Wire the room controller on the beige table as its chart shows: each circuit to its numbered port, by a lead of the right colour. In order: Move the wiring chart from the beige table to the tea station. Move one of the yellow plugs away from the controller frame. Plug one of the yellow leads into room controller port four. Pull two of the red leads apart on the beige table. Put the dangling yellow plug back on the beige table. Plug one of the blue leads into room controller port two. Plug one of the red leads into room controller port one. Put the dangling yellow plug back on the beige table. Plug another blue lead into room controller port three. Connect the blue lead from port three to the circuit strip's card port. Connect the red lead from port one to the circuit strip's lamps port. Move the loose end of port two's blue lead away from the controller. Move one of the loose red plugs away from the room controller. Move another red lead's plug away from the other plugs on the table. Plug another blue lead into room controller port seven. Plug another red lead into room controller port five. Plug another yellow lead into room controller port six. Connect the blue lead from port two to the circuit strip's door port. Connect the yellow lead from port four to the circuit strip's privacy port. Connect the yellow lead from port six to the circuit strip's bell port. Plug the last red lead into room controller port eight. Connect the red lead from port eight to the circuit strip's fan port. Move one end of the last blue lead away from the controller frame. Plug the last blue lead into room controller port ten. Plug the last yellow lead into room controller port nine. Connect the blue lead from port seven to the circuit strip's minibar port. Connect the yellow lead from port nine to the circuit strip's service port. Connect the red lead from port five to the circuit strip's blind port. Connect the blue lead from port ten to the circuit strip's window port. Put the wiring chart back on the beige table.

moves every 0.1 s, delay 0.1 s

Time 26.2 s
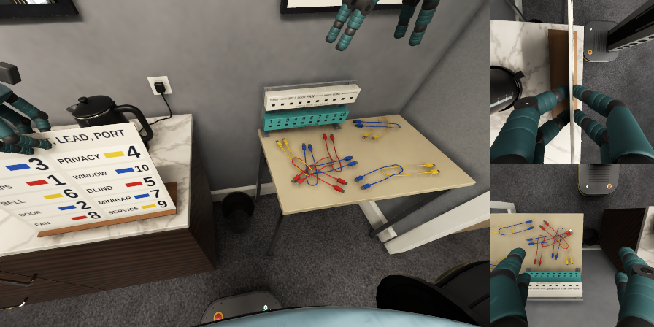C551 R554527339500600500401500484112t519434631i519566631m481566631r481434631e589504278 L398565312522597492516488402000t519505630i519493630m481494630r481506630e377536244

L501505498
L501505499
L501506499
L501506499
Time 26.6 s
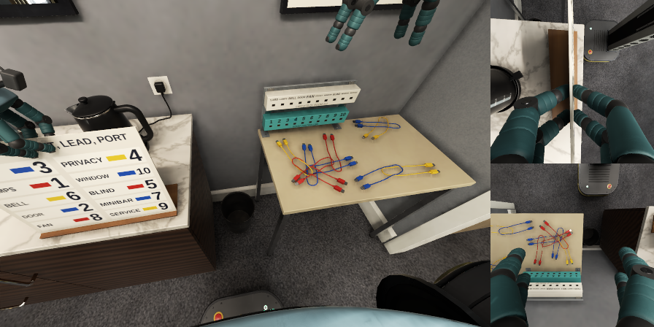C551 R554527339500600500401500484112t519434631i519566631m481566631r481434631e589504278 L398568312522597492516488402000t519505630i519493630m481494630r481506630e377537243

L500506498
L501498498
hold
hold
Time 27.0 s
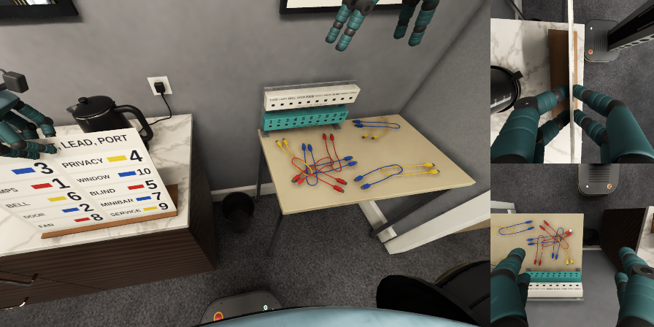C551 R554527339500600500401500484112t519434631i519566631m481566631r481434631e589504279 L398568312522597492516488402000t519505630i519493630m481494630r481506630e377537244

hold
hold
hold
Rt500511500i500490500m500490500r500510500 L499501506t500487493i500523486m500522486r500478487
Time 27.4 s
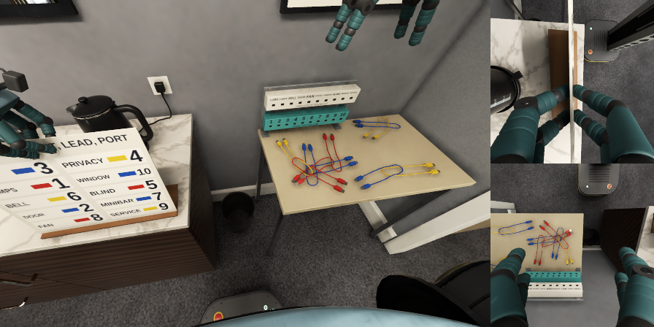C551 R554527339500600500401500484112t519434631i519566631m481566631r481434631e589504278 L398568312522597492516488402000t519505630i519493630m481494630r481506630e377537243

Rt500512500i500488500m500488500r500512500 L497503514499500500500t500499499i500502499m500502499r500498499
Rt500511500i500489500m500489500r500511500 L496505520t500502500i500498500m500498500r500502500
Rt500511499i500490499m500490499r500510499 L497505520t500504500i500496500m500496500r500504500
Rt500511500i500489500m500489500r500511500 L498503513t500509500i500492500m500491500r500509500
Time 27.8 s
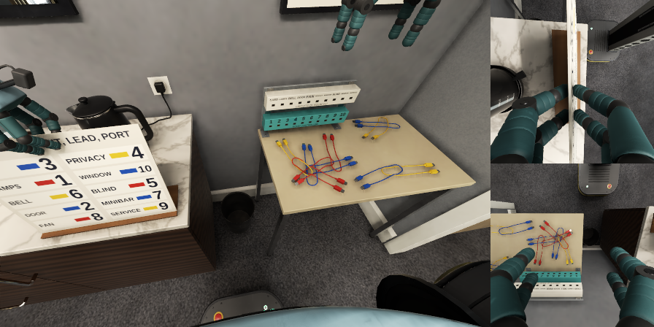C551 R554527339500600500401500484088t519449631i519553631m481552631r481448631e589504278 L397569317523597491516487402002t519508630i519490631m481491631r481509630e379536249

Rt500511500i500489500m500489500r500511500 Lt500522501i500477500m500476500r500523500
Rt500512500i500488500m500488500r500512500 L500496501501500500500t500527501i500467498m500472500r500527500
Rt500511500i500489500m500489500r500511500 L501491501i500477499m500479500r500520500
Rt500512500i500489500m500489500r500511500 L500485503i500490500r500511500
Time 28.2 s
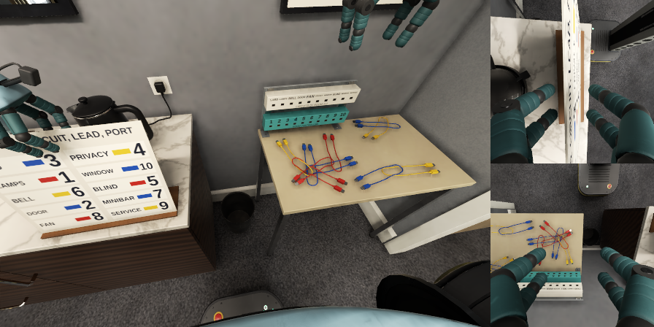C551 R554527339500600500401500484059t519464631i519539631m481539631r481461631e589504278 L397568319523597491516487402056t519534631i519462630m481466631r481533631e380536251

Rt500512500i500488500m500488500r500512500 L500479505i500500501m500496500
Rt500511500i500488500m500488500r500512500 L499471507
Rt500505500i500489500m500489500r500511500 L501464507i500501500
Rt500504500i500494500m500494500r500506500 L506464500e512483509
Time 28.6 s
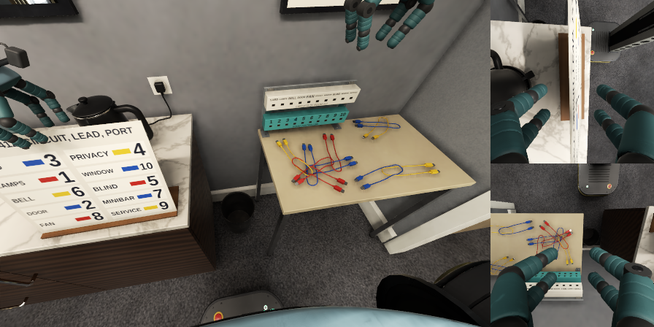C551 R554527339500600500401500484033t519477631i519526632m481526632r481474632e589504278 L396559322523597491516487402060t519538631i519462631m481462631r481538631e383532254

Rt500503499i500496499m500496499r500504499 L513469489e505486499
Rt500508498i500490497m500490497r500510497 L524480472e493494482
Rt500501500i500498500m500498500r500502500 L532489457e485502471
Rt500498501 L538495447
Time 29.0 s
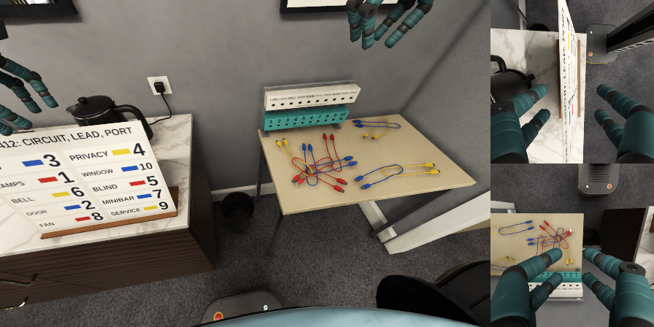C551 R554527339500600500401500483021t519482630i519518630m481518630r481482630e589504278 L403551315522597492516488402060t519538631i519462631m481462631r481538631e382529250

Ri500503501m500503501r500497501 L540498444
L541498444
L540499445
L535499453
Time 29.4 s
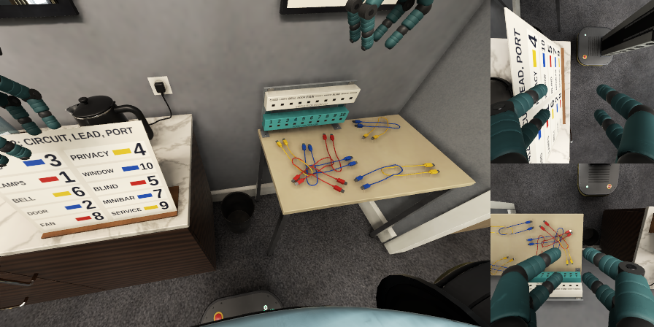C551 R554527339500600500401500483027t519479631i519521631m481521631r481479631e589504279 L417551297522597493516489402060t519538631i519462631m481462631r481538631e377533239

L527500463
L516500477
hold
hold
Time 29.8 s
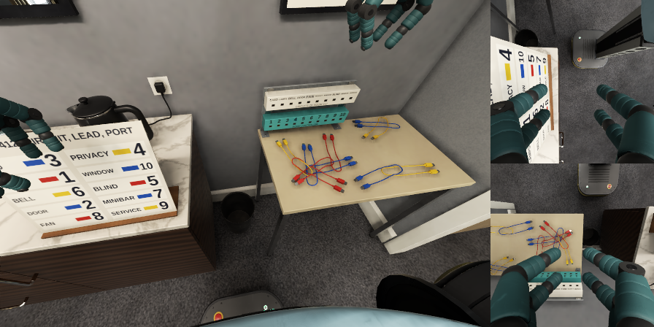C551 R554527339500600500401500483027t519479631i519521631m481521631r481479631e589504279 L423551287522597492516488402060t519538631i519462631m481462631r481538631e375534235

hold
hold
hold
hold
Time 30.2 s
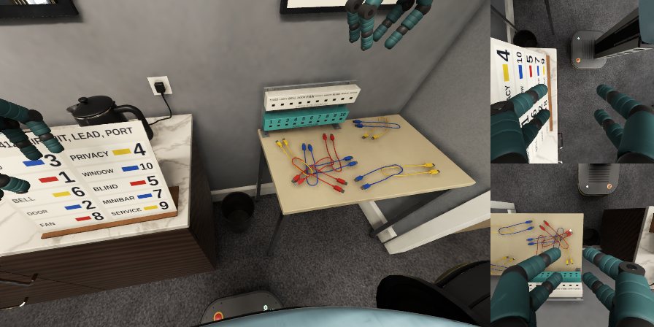C551 R554527339500600500401500484027t519479631i519521631m481521631r481479631e589504279 L423551287522597491516487402060t519538631i519462631m481462631r481538631e375535235

hold
R501500499
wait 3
R498502499500497502500
R493505499500493505500
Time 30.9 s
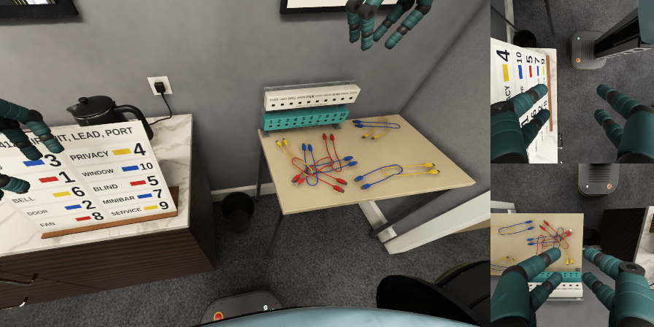C551 R554527339500600500401500483027t519479631i519521631m481521631r481479631e589504279 L423551287523597491516487402060t519538631i519462631m481462631r481538631e375535235

R486509500499487509500
R479512500499481513500
R472515500500475517500e507511507
R466516498501470522500e509514507
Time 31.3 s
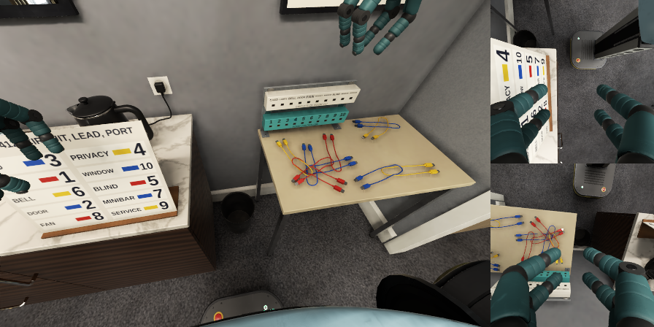C551 R549530339489599498406489467027t519479631i519521631m481521631r481479631e591507281 L423551287523597491516487402060t519538631i519462631m481462631r481538631e375535235

R460515496502466528500e512518508
R455512493505464533500e515522509
R452507490508462539500e517525509
R451499487512463544500e519529508
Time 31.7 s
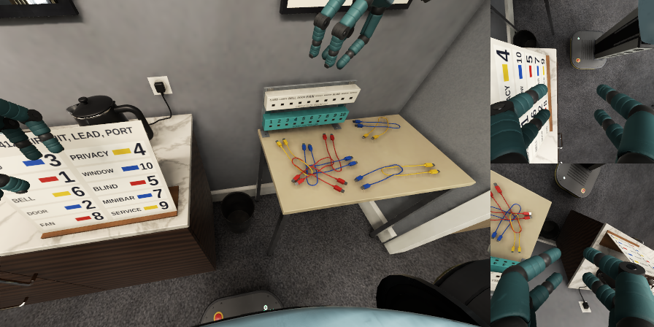C551 R534535338460591491434465433027t519478631i519521631m481521631r481479631e596514283 L423551287523597491516487402060t519538631i519462631m481462631r481538631e375535235

R452489485516465549500e521532507
R457479485520469553500e522534504
R464469487524476557500e523536501
R475459492528484559500e524538497
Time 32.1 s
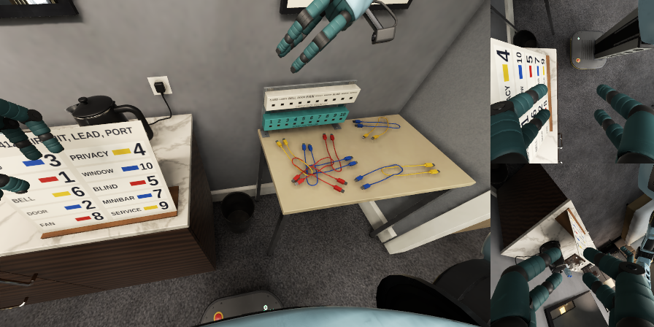C551 R516531333422560481491459409027t519478631i519521631m481521631r481479631e603524285 L423551287523597491516487402060t519538631i519462631m481462631r481538631e375535235

R488452498531495559500e525539493
R502449506532506557500
R517451514531517553500
R530457523530528546500
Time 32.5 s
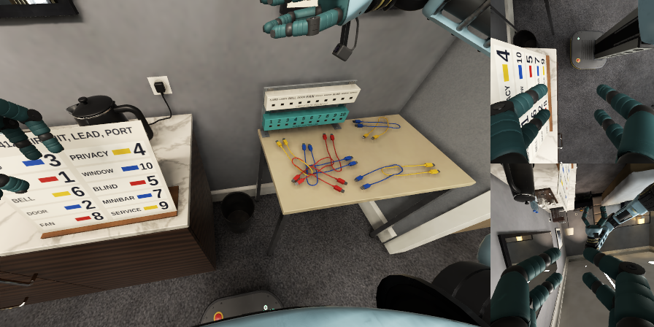C551 R511514334401504487513499401027t519478631i519521631m481521631r481479631e611537282 L423551287523597491516487402060t519538631i519462631m481462631r481538631e375534235

R542467530527538537500
R550481535523546526500
R555498536517551513500
R557515534507550503500
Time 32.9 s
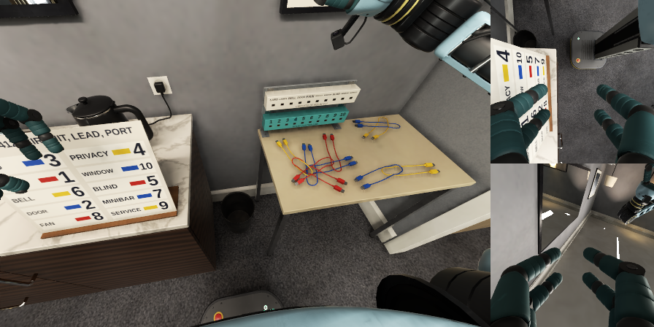C551 R525502345411462524464527410027t519478631i519521631m481521631r481479631e619548272 L423551287523597491516487402060t519538631i519462631m481462631r481538631e375534235

R553525526493539501500
R544528517482525504500
R534529510476514507500e508501471
R524530505474508507500e506491473 Le501498500
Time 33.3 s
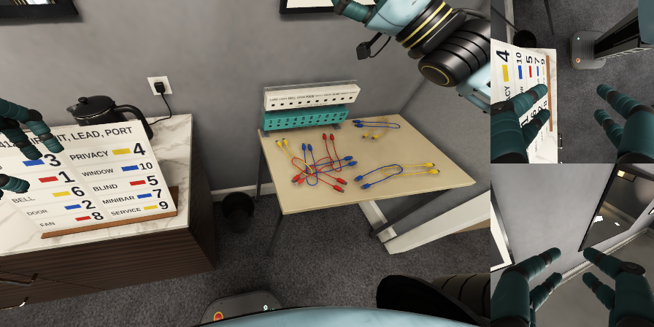C551 R543510355431463562429518432027t519478631i519521631m481521631r481479631e623551259 L423551287523597491516487402060t519538631i519462631m481462631r481538631e375534236

R514532501473506504500e503483475
R505537498471505499500e501475477
R505553496468508487500e499466476
R513571492468510469500
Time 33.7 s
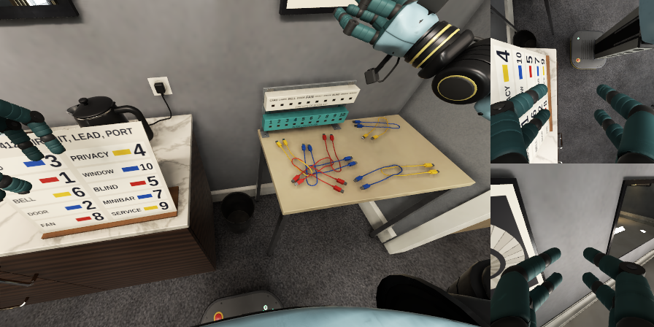C551 R549522356438483576423494436027t519478631i519521631m481521631r481479631e624544250 L423551287522597491516487402060t519538631i519462631m481462631r481538631e375535235

R524582484470508455500e498479477
R532583473472502450500e499492480
R536577462473496451500e500500483
R537569453474490455500e500504485
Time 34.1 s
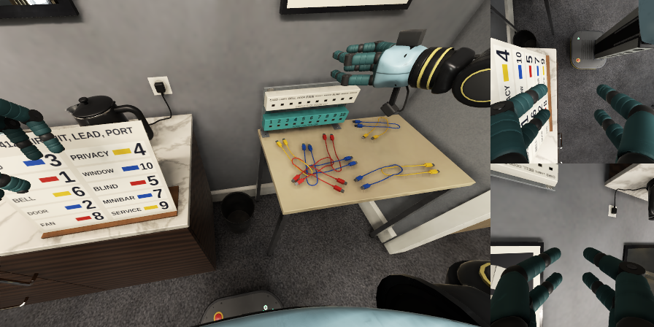C551 R557550351450539578419513442027t519478631i519521631m481521631r481479631e624538242 L423551287523597491516487402060t519538631i519462631m481462631r481538631e375534236

R535560446474486460500e501507486
R533551442473483466500e501507488
R529541441474481471500e501507490
R526533442475480476500e500506493
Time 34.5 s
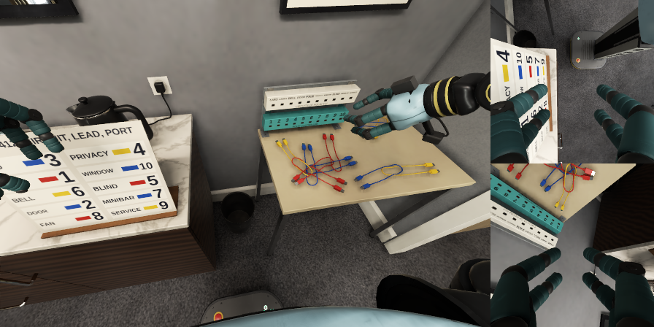C551 R569572332467578553440526424027t519478631i519521631m481521631r481479631e624539236 L423551287523597491516487402060t519538631i519462631m481462631r481538631e375534236

R522525445477479480500e501508494
R520519449478480485500e501508496
R517513455481482488500e501508497
R514509461483485491500e501506498
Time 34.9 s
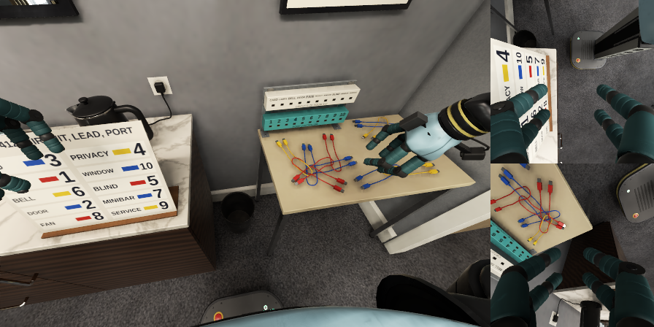C551 R577581313477594523465514407027t519478631i519521631m481521631r481479631e624541232 L423551287523597491516487402060t519538631i519462631m481462631r481538631e375534236

R511506468487487493500e500505499
R508504476490490495500e500503500
R505502485493494497500e501504502
R503501492496497499500
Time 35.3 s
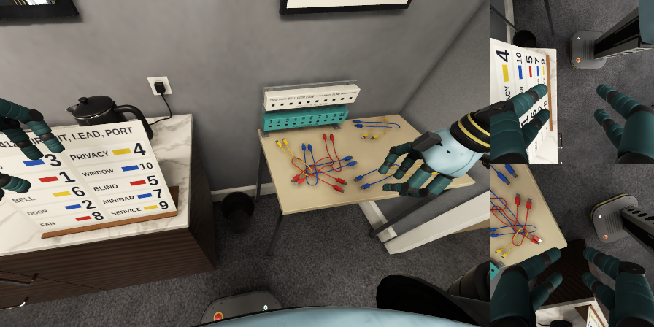C551 R581583302482598506480502402027t519478631i519521631m481521631r481479631e624543231 L423551287523597491516487402060t519538631i519462631m481462631r481538631e375534236

hold
hold
hold
hold
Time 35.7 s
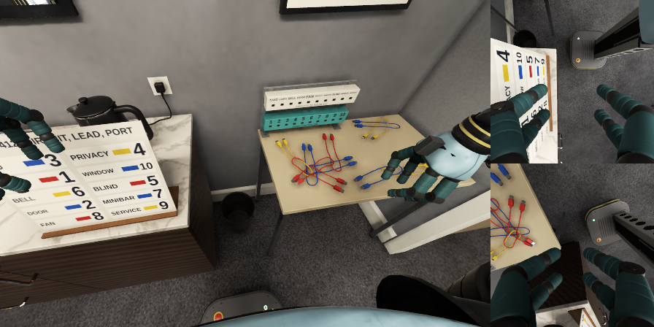C551 R581584300483598503482500402027t519478631i519521631m481521631r481479631e624543231 L423551287523597491516487402060t519538631i519462631m481462631r481538631e375534236

hold
hold
R499500500
hold
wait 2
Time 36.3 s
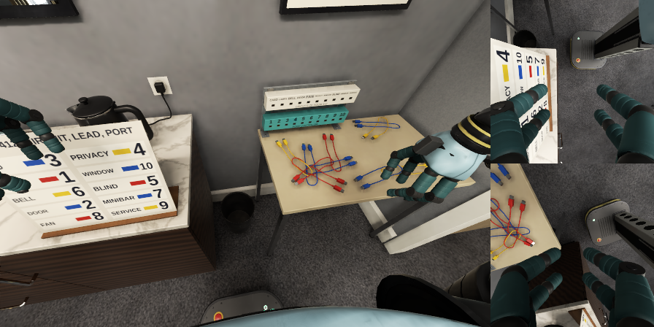C551 R581584301483598503482500402027t519478631i519521631m481521631r481479631e624543231 L423551287523597491516487402060t519538631i519462631m481462631r481538631e375534236

hold
B500498500
B501493500
B503486500
B504479500
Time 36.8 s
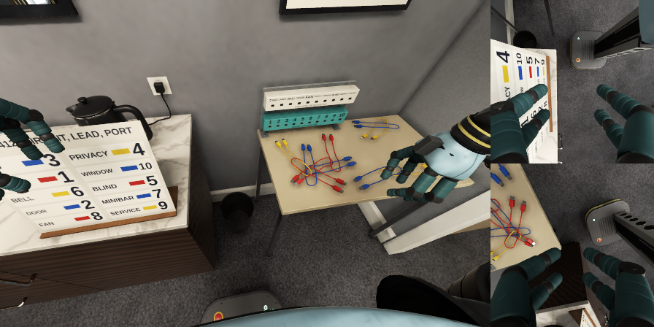C551 R581584301483598503482500402027t519478631i519521631m481521631r481479631e625543232 L423551288523597491516488402060t519538631i519462631m481462631r481538631e376534236

B505471500
R503501500500500500500 B506465500
B507459501
B508453501
